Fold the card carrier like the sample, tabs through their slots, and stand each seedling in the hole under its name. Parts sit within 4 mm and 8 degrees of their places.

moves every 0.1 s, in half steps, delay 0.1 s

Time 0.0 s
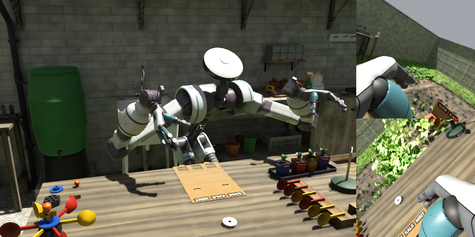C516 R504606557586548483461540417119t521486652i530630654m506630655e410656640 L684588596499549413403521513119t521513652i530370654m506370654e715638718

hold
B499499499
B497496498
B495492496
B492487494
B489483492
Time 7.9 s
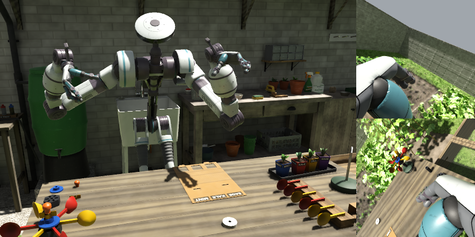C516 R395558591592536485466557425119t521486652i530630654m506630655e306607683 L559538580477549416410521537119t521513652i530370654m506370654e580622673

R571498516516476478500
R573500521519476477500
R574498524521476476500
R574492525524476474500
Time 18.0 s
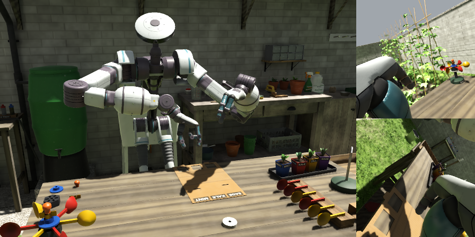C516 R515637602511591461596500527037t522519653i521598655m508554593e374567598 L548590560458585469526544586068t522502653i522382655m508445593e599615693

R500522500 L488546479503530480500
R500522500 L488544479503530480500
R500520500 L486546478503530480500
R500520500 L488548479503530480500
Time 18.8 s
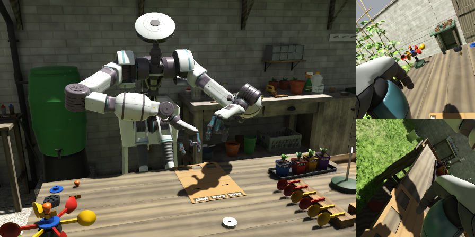C516 R515646602511591461596500527037t522519653i521598655m508554593e374572599 L543611552476596488572526564068t522502653i522382655m508445593e592609674

R500516500 L486550478503530480500
R500516500 L486556480503530478500
R500514500 L486564480502530477500
R500512500 L488572481501530479500
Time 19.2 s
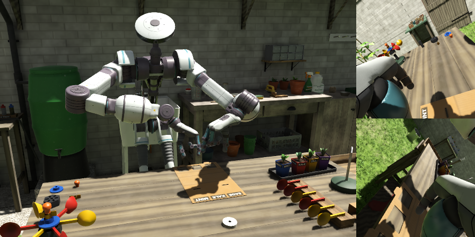C516 R515649602511591461596500527037t522519653i521598655m508554593e374575599 L541624548489599494588513545068t522502653i522382655m508445593e585605665

R500512500 L487582483502528482500
R500510500 L488590485501522484500
R500508500 L493588489502516488500
R500508500 L496580494501510492500
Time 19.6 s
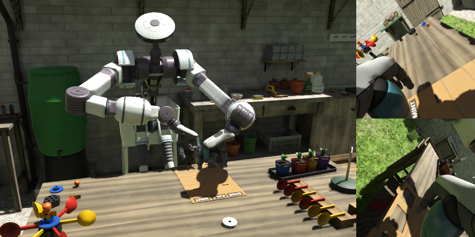C516 R515651602511591461596500527037t522519653i521598655m508554593e375576600 L539643545499600497596502529068t522502653i522382655m508445593e578606658

R500508500 L499564497499504496500e490512499
L498546499
R500502500 L500522500
hold
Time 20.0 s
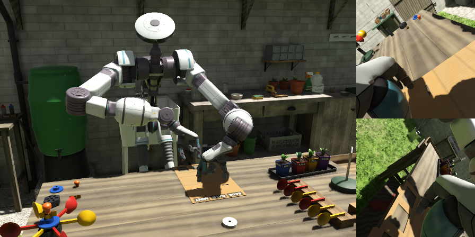C516 R515652602511591461596500527037t522519653i521598655m508554593e375577600 L539653544501600497596500527068t522502653i522382655m508445593e576608658

L500500500
hold
R499504502498500499500
R499520502494500498500 L502502501
R500540500491500497500 L503504499
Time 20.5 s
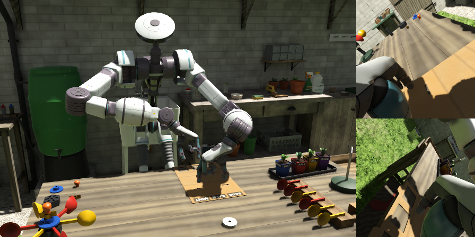C516 R515653602511591460596500527037t522519653i521598655m508554593e374579600 L539653544501600496596500527068t522502653i522382655m508445593e576608659

R500550500487500494500 L503506499
R500548500487498494500 L503506497
R497540503489498496500 L504506499502498501500
R498530506491500497500e494530513 L504506499
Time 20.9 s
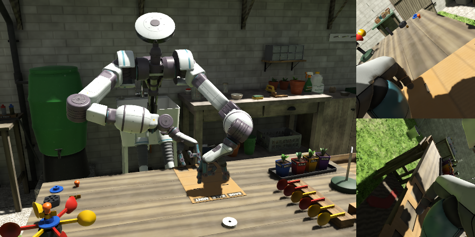C516 R515663602515587453596499528037t522519653i521598655m508554593e373589604 L540655544501600497596500527068t522502653i522382655m508445593e576609658

R497518514494500498500 L504506499
R493514519496500499500t502500501 L504506499
R491512526t504500501 L503506497
R489512532t506500501 L503506497
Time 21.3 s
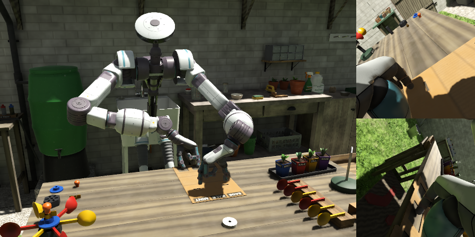C516 R515665605516584449596498528038t517518653i521598655m508554593e371593606 L541656544501600497596500528068t522502653i522382655m508445593e575609658

R488512542i501499500 L503504499
R485512550t509501501 L503504499502498501500
R486512546t510501501i501498500 L503504499
R489510532 L503504497
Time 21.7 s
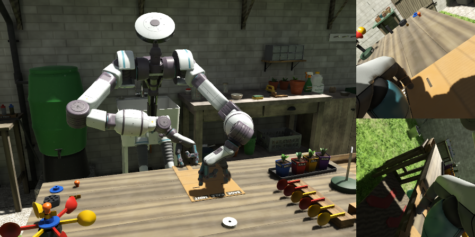C516 R512666614516584449596498528038t519518653i521598654m508554593e369598609 L541657544500600498596500529068t522502653i522382655m508445593e575609658

R494498517t506501500
R498490506 L503502499
R501480504500500500500e502486494 L502502501
R501478509498500499500t501500500e502488494 L502502501
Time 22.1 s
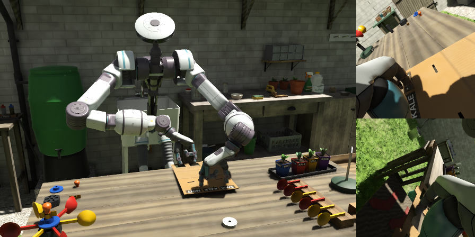C516 R511665617516584449596498528036t525519654i522597655m508554593e369597609 L542658544500600498596500529068t522502653i522382655m508445593e575609658

R502486507t497500500i499501500 L500502500
Rt496500500i500501500
hold
Rt498499500
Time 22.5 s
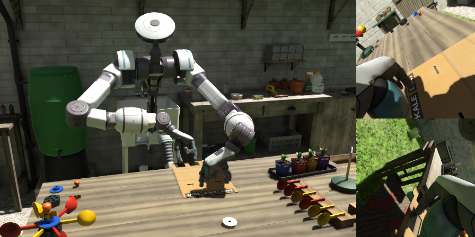C516 R512662618516584448596498528037t523519654i521598655m508554593e369596608 L542658544500600498596500529068t522502653i522382655m508445593e575609658

R501500504498500499500 L498502499
R511500529490506499500 L487510495502504501500
R522506554482510496500 L475520492502510501500
R522526558477510494500 L474524491502510501500
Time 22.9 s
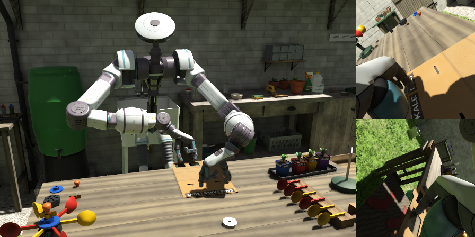C516 R513662622516581444597499525037t522518654i522598655m508554593e373604611 L540659543500600499596500527068t522502653i522382655m508445593e572609656

R519544544475506493500e531582538 L481522493502508501500
R514548515480504495500e518554527 L489518496
R510544484488502498500 L496514499
R509536469 L500512500
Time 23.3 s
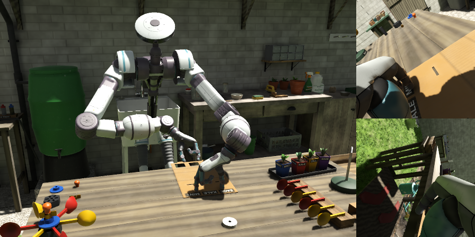C516 R517670627516571432598498521038t521518654i522598655m508554593e377616616 L536664542499600500598501522068t522502653i522382655m508445593e568609653

R506526470 L500514500
R505504480 L500514500
R502484488 L502514501t500499500
R503464492
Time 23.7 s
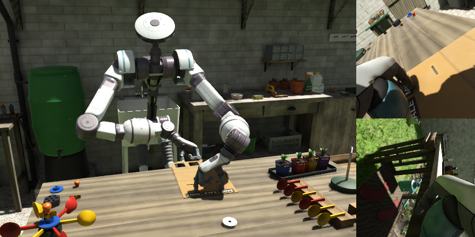C516 R518673623516570431598499521038t522518654i522598655m508554593e377616616 L536664542500600500598500522069t522503653i522382655m508445593e568609653

R503452492t499500499e501470479 Lt500498500
R503438486e503460473
R505426480e504454470 Li499500500
R507414468e504444465 Li499501500
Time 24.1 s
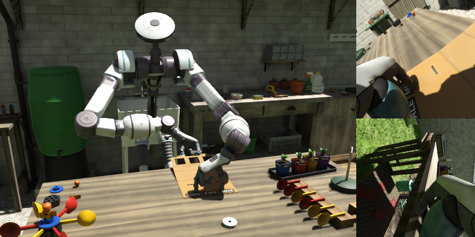C516 R518662621516570431598499521037t522519653i522598655m508554593e378608611 L536664542500600500598500522069t522503653i522382654m508445593e568609653

R511408457e504434463
R512408447t498499500e504428465 Lt500498501
R513412437e501426466
R513422432e500430470 Lt500497501
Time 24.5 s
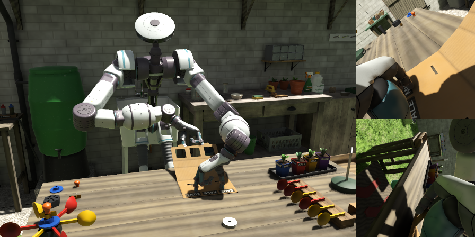C516 R520644613516570431598499521037t522519653i522598655m508554593e379598606 L536664542500600500598500522069t521503653i521382654m508445593e568609653

R516430429e500436477 Li500501501
R515440427t498499501e498440480
R515448425501500498500i499499500e500446483 Li501501500
R515464431 Li501503500m500500499
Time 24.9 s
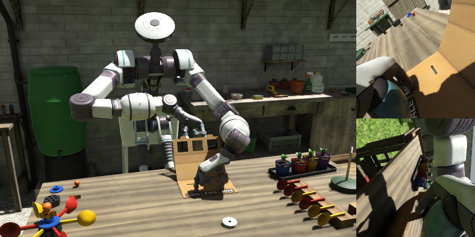C516 R523628597516571431598499521038t522518653i522598655m508554593e379581600 L536664542501600500598500522068t521502654i521382655m508445593e568609653

R513472439i499500500 Lt501491501i501509501m500500497
R512478447i498506500 Lt502485501i501515502m500501496
R510486465t501501500i497509501 Lt502489501i501511501m500500496
R503502499i497508500 Lt502494500i501505500m500500496
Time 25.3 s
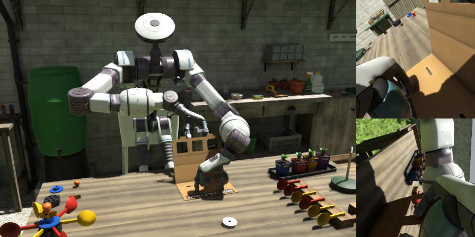C516 R525623586516571431598499522035t520517654i523592654m508554593e379576598 L536664541500600499598500522061t520498654i521387655m508446590e568609653

R495514526t501501499i498506500 Lt501499500i500499500m500500496
R491528552 Lt501501500i500497500m501500496
R487540569e498538512 Lt501502500i500496500m501500496
R485552575 Lt501503500i500494499m500500498
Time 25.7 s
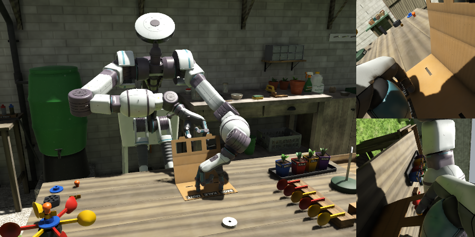C516 R524626593516571431598498521038t521518653i521600654m508554593e379582600 L536664542500600499598500522057t520496654i521391656m509446585e568609653

R485562573i499500500 Lm500500501
R487574569i500499500 Lt502503500i500496500m500500503
R489578562e500562523 L504514501t502503500m500500504
R491588556i501498500 L504504501i500498500m500500504
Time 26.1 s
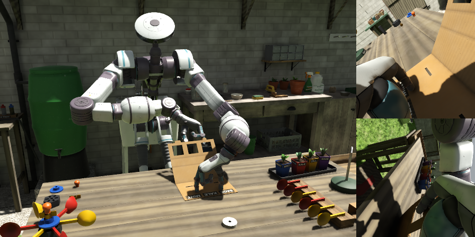C516 R521640609517571431598498521038t522518653i521600655m508554593e378595605 L536664542501600500598500522062t520498654i521385655m509446585e568609653

R491594552499500502500 L503490503
R489598543e496566535 L500472506m500500502
R493594532i500499500e495556532 L499456510t500503499i500498499m500500505
R495584521e496546530 L497452516
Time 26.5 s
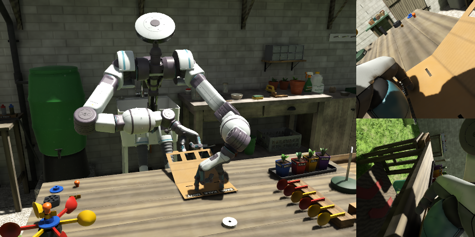C516 R519660620516570431598499521038t522518653i522598655m508554593e378610612 L536660543500600500598500522065t521500654i521384655m509446589e571608654

R497568514e495536526 L494454523t500502500i500499500
R499550508e496524518 L492456535
R499534504 L492466548
R499516502 L488482566504500501500t500499500
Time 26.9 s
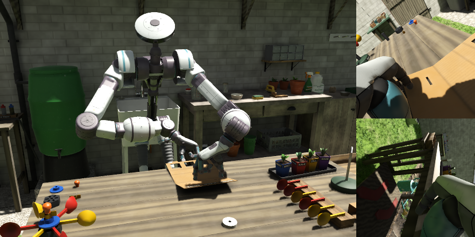C516 R518673622516571431598498521038t522518653i522598655m508554593e377616616 L535650549500600499598500522068t521503653i521382655m509446593e577609660

L483498579
R500502500 L481514585506500502500e539530560
L482522583508500503500
L486530571509502503500
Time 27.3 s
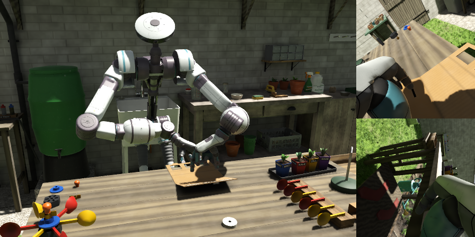C516 R518674622516571431598498521037t522518653i521598655m508554593e377616616 L531650566500600502598500522067t521502653i521382655m509446593e585616673

L489538557509502505500
R500500500 L490536541508500503500
L493530527508500503500
L498516512
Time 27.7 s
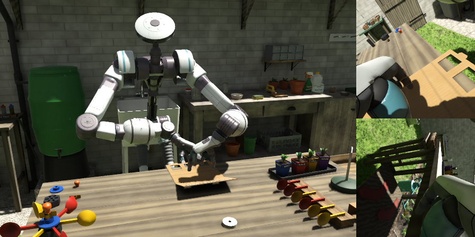C516 R518674622516571431598498521037t522518653i521598655m508554593e377616616 L528657577498600507598500522067t521502653i521382655m509446593e587620680

L499508504502500501500
L500500500
hold
L499502497500498500500
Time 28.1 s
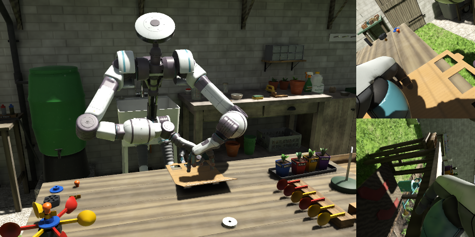C516 R518674622516570431598498521037t522518653i521598655m508554593e377616616 L528658579498600508598500522067t521502653i521382655m509446593e587620680

R496506501500498500500 L491514490502492501500
R489510501500496500500 L482526485504486501500
R475508492500492500500 L485532488502488501500
R469502481500490500500 L492528493500494500500
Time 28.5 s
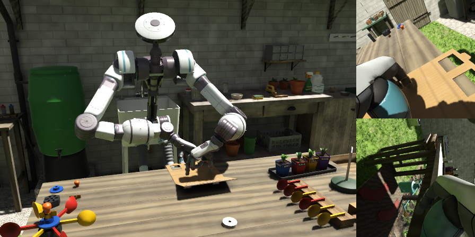C516 R516675622518570431597499524038t522518653i521598655m508554593e374615617 L526663576496599510596501529067t521502653i521382655m509446593e584623680

R472498478500490500500 L496520499
R481496483500492500500 L497514501
R493498491
L502512501
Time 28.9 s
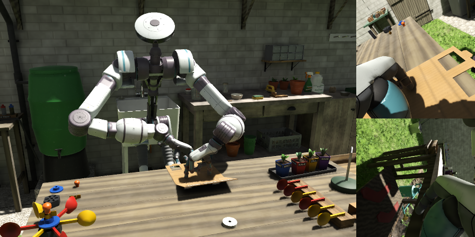C516 R511675619522570432595498530037t522518653i521598655m508554593e367610616 L525664576498600510595499530069t520503653i521382655m509446593e584623680

Lt501498501
hold
Lt501497501
hold
R501502496
Lt502497500
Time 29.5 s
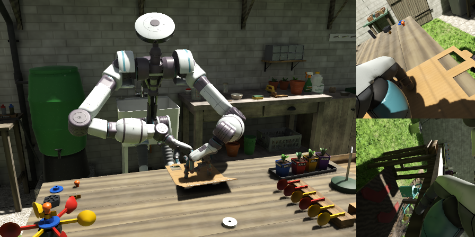C516 R512675619522570432595498530037t522518653i521598655m508554593e368610616 L525664576498600510595499530068t521503653i521382655m509446593e584623680

hold
hold
Lt502496500
hold
R499498496 Li501501499
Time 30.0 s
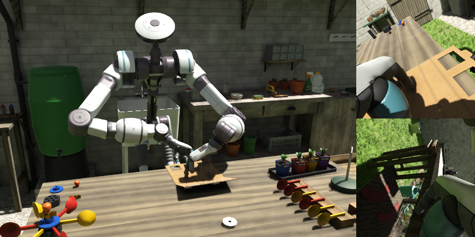C516 R512675618522570432595499530037t522518653i521598655m508554593e368610616 L525664576498600510596499530069t521503653i521382655m509446593e584623680

R498496489500498500500
R496492488 Lt502495501
R498486493502498501500e498480489 Li500501500
R500474494e501474485 L501512503i500501501
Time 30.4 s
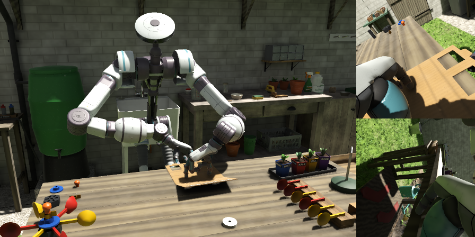C516 R511673617523570433595498531037t522519653i521598655m508554593e367607615 L525664576498600510595499530068t521503653i522382654m509446593e584623679

R503460492e501470484
R506442483t499499501e503460478 Lt502495502i500501501
R510426472t498499501e504446470
R513418456e507434467
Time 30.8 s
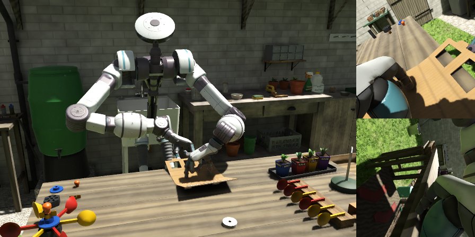C516 R512661614523571433595498531037t523518654i522598655m508554593e367599610 L525664576498600509595499530067t521502654i521382655m509446593e584623679

R518418443500500500500e510428465
R520430435e510432470
R520446435t497500499e511442474 Lt502496500
R520458437i499500500e511452481
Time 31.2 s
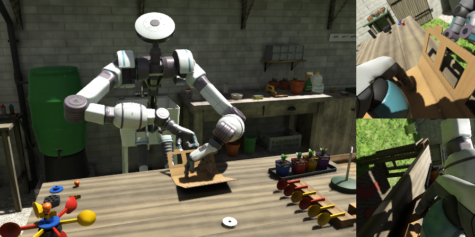C516 R515648603523571433595499531037t522518654i522598655m508554593e369588605 L525664576498600509595499530067t521501654i521382655m509446593e584623679

R517472445e512464485
R515482457
R509494474i499500500
R506496483 Li500501500
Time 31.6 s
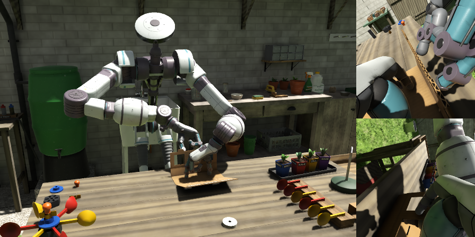C516 R518642593523571433595499531038t521518653i521597655m508554593e371580602 L525664576498600509595499530067t521502653i521382655m509446593e584623680

hold
hold
Lt503496501
hold
R497504503
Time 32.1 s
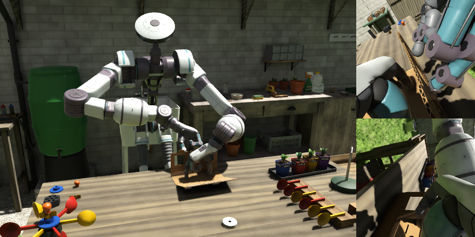C516 R519642592523571433595499531037t521518653i521598655m508554593e372580601 L525664576498600509596499530067t521502653i521382654m509446593e584623680

R491506514500498500500
R484516533t499500500 L501512503
R480528550500498500500 L501508503
R480544559 L499502502499498504500
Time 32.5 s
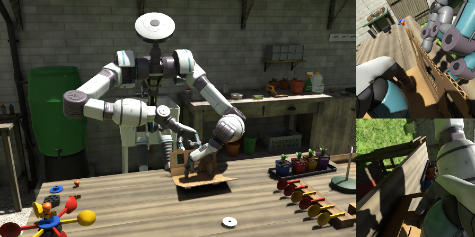C516 R516645599524571433595498532037t520518653i521598655m508554593e369584604 L525664576498600510596499530067t521501653i521382654m509446593e584623679

R480556557e488550523 L497494501495494502500
R481566555t500500501e492554525 L494484513491494501500t503498500
R484572554t501500500e492560529 L486474533490498499500t500501500
R486574546e494560530 L482476551492500497500t498503499i500499500
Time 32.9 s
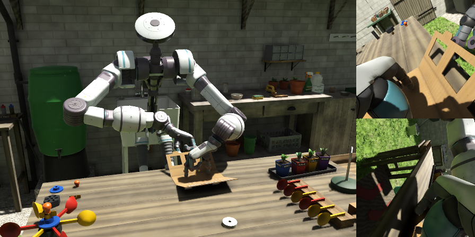C516 R512659611524571433595498532037t520518654i521598655m508554593e366596609 L524661579499600504595500532064t524499654i521383655m509446593e587624684

R490562528e495546526 L482478559492500499500
R494554517e497536520 L484498554497500501500
R497544509 L488514534508500503500t499501500
R499536504 L494524517519500507500
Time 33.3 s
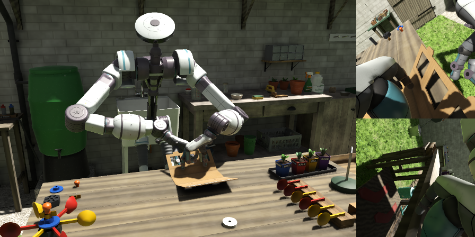C516 R510670616524571433595498532037t521518653i521598655m508554593e365605614 L520660590499600503595500533067t522501653i521382655m509446593e591626692

R500524500 L496522505528500510500
R500514500 L499520502530500510500
L500516500525500508500
L500516500515500505500
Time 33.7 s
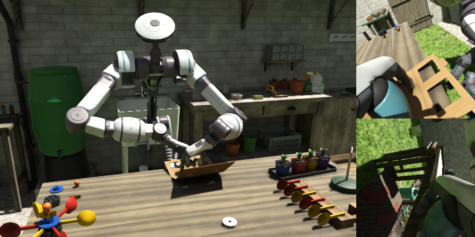C516 R510674616524571433595498532037t521518653i521598655m508554593e365607615 L520663591492597522594500533068t521502653i521382655m509446593e587626687

L500518500508500503500
R501498498 L499522502504500501500
R502490494 L502518501501500503500
R503478492i501500500
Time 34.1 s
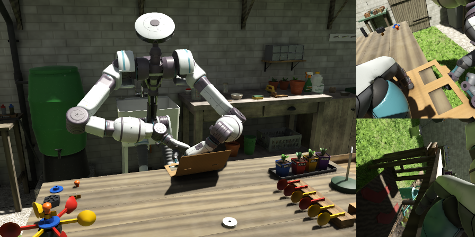C516 R510673616524571433595498532037t521518653i521597655m508554593e365606615 L519664591492596526595499532069t521504653i521382655m509446593e585626685

R504466489 Lt501497500
R507454481 Li500501500
R511442468i499501500e510452472
R515440457e511442468 Lt501497501
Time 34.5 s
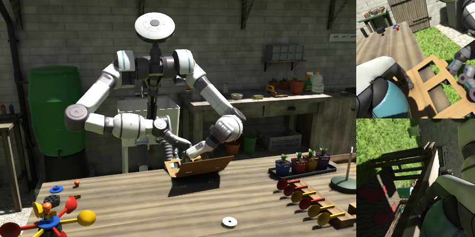C516 R511663613524570433595498532036t523519653i522597655m508554593e366600611 L519664591492596525595499532069t521503652i521381654m509446593e586626685

R517444451t498499500 L501522504
R518456449 Li500502501
R518468449 Lt501496501
R515476450 Li500502500
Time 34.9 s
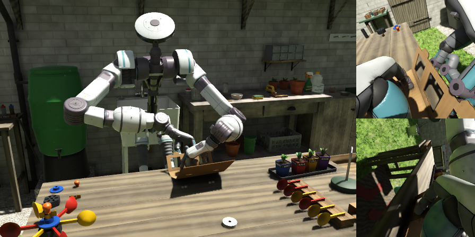C516 R514654604524571434594499533037t522519653i523597655m508554593e368591606 L519663591491596525595500532069t521503653i521382655m509446593e586625685

R512486458 L501524504t501496501i500502500
R509492469i497501499 Lt501495501
R507498481
Rt498499500i498501500 Li500503501
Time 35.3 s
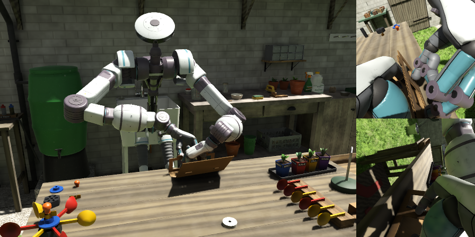C516 R516652599524571434594499533037t522518653i521597654m508554593e369588605 L519664591492596526595499532069t521503653i521381654m509446593e585625685

hold
Lt501494501
hold
Li500503500
R501502498t498500500
R496506511 Lt501493501
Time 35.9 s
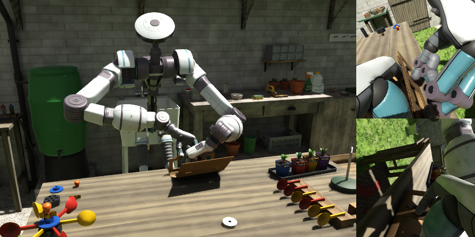C516 R516652599524571434594499533037t521518653i521597655m508554593e369588605 L519664591492596526595499532069t521503653i521381654m509446593e585625685

R490512528e493516508 L501518504
R486522542e492526512 L501510504i500504501
R485532543t500501500e492534516 L501502503493500502500
R488542542t501500500i499501500 L503494499480500497500t501493501
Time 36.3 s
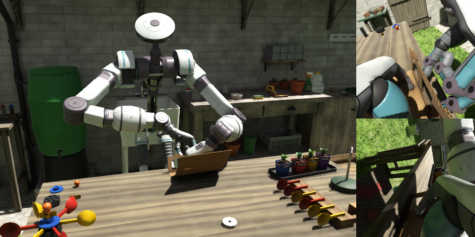C516 R513657607524571434595498532038t520518653i521598655m508554593e367593607 L520664591493597525595499532066t521501653i521384655m509446593e586626686

R492530529 L503488492470500494500t501494501
R495512515t501500500i500499500 L505486487468500493500t500500501i500498499e520494528
R499496504 L507480479475500493500t499503499i500497499
R501492498 L511468468486498497500t499504499
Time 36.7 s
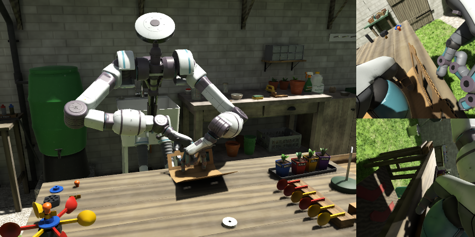C516 R512659611524570433595498532038t521518653i521598655m508554593e366596610 L521661587498600504595500532063t522498654i521384655m509446593e590625690

R501492496502500501500 L515456457494498498500t499504499
R501492496 L518446447496500499500
R501492496502500501500 L519446439496502499500
R501492496502500501500 L524452430496500499500
